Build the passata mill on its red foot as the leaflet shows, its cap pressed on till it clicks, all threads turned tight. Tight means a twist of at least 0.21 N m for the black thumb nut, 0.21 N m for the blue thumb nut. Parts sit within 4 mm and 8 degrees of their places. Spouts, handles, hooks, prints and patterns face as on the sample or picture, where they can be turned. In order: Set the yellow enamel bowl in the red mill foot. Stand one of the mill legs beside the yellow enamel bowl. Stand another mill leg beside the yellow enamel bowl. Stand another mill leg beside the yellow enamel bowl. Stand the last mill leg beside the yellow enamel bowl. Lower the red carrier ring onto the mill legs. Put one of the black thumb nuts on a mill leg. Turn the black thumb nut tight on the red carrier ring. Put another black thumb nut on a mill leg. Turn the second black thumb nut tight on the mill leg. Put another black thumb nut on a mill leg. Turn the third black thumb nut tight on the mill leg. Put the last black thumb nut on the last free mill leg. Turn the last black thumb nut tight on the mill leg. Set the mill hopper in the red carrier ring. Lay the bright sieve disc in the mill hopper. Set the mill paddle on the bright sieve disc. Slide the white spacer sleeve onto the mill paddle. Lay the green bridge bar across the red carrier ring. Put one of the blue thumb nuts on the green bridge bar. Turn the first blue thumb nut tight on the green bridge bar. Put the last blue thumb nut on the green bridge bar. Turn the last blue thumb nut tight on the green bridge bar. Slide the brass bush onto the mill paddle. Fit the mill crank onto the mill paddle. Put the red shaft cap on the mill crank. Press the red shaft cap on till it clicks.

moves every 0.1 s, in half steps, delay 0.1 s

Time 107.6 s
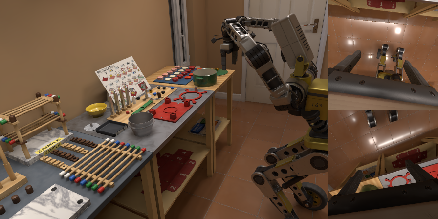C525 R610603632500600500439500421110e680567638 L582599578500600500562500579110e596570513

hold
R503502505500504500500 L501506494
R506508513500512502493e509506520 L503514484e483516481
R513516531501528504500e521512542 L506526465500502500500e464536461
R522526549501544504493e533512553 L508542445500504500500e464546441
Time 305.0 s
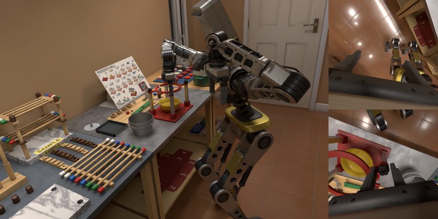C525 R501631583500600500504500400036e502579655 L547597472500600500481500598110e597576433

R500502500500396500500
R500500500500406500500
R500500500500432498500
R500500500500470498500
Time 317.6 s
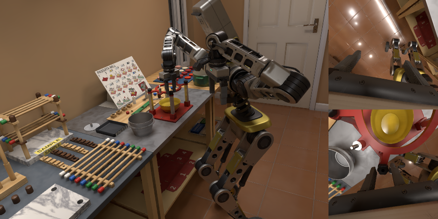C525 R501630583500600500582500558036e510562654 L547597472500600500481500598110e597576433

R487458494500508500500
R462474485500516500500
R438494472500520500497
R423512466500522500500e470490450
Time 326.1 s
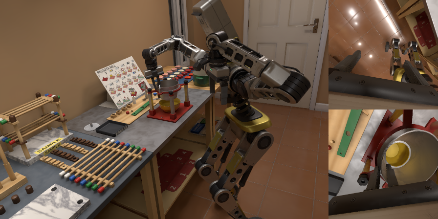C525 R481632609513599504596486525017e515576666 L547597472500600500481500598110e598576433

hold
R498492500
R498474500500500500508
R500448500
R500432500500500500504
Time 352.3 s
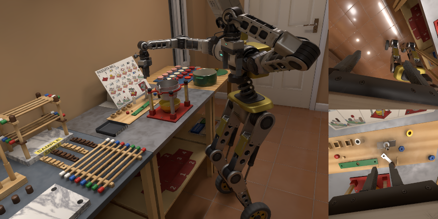C525 R458632668499600500544500590030e526583695 L567580500500600500478500598110e618560463

R473558536500512498500
R487550516
R495534503500502500500
R500516500
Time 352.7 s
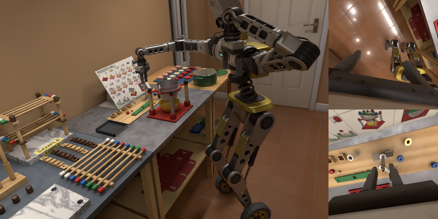C525 R453644675501600500550500587030e523586693 L567580500500600500478500598110e618560463

hold
R500500498
hold
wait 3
R498500498
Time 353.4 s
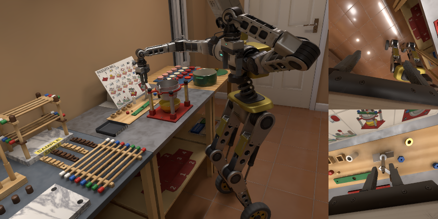C525 R453645675500600500550500587030e523587692 L567580500500600500478500598110e618560463

hold
hold
hold
R500510500
R500522500
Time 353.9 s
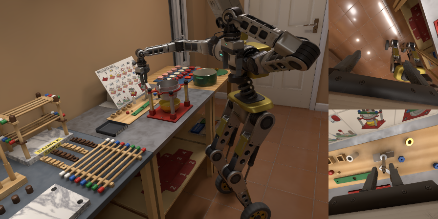C525 R453645675500600500550500587030e523587692 L567580500500600500478500598110e618560463

R502536500500502500500
R500544500
R500538502
R500526500
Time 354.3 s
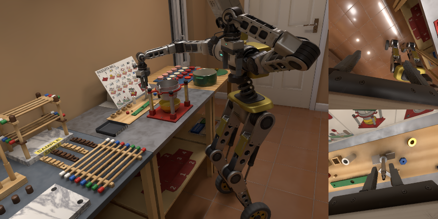C525 R453652675500600500551500586030e522589692 L567580500500600500478500598110e618560463

R500514500
R500506500
hold
R500502500
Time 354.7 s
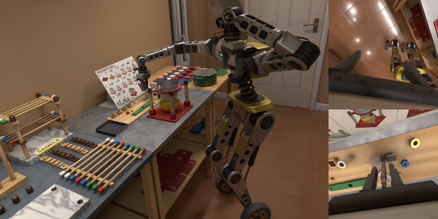C525 R453656675500600500551500586030e522590691 L567580500500600500478500598110e618560463

R500500500500500500470
hold
hold
R500500500
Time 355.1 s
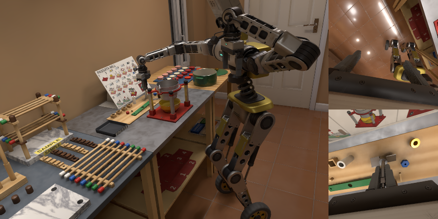C525 R453656675500600500551500586011e522590691 L567580500500600500478500598110e618560463

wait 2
R500486500
R500470500
R502442498e507478507
R505420495e505472507
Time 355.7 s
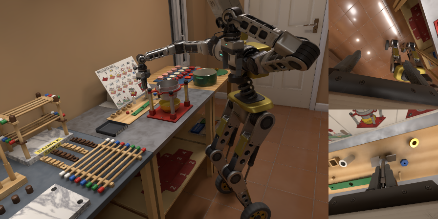C525 R453653675500600500551500586011e522589692 L567580500500600500478500598110e618560463

R513410482e506470509
R523410465
R533418451
R541426440
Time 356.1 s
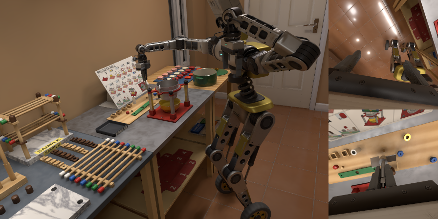C525 R455637672500600500551500586011e524583694 L567581500500600500478500598110e618560463

R547432433
R547438429
R548442427
R550446426
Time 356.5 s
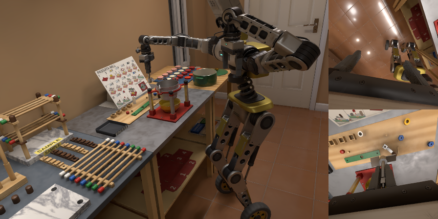C525 R466619656500600500551500586011e525580695 L567580500500600500478500598110e618560463

R552450424
R553454422
R555462419e480476476
R556468417e479468472
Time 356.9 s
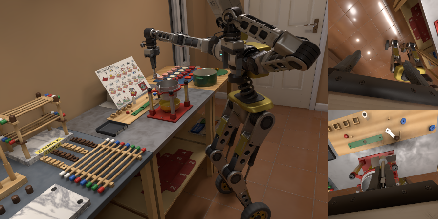C525 R477608640500600500551500586011e522577691 L567580500500600500478500598110e618560463

R556472417500500500500e477466467
R556480417e478464465
R550494426e482466466
R541510440e483480470
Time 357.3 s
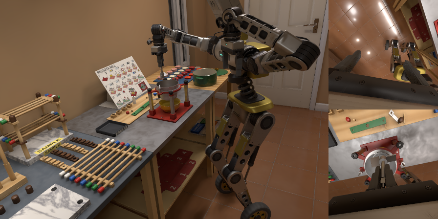C525 R490602621500600501551500586011e517569684 L567580500500600500478500598110e618560463

R524532466e488504486
R508556487e496520501
R500574498e500528510
R500578500
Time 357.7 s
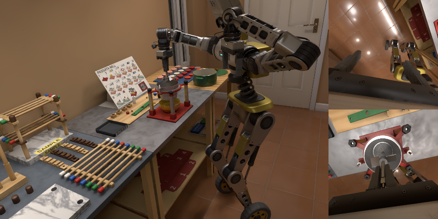C525 R496607613500600501551500586011e515569681 L567580500500600500478500598110e618560463

R500560500
R500538500
R500518500
hold
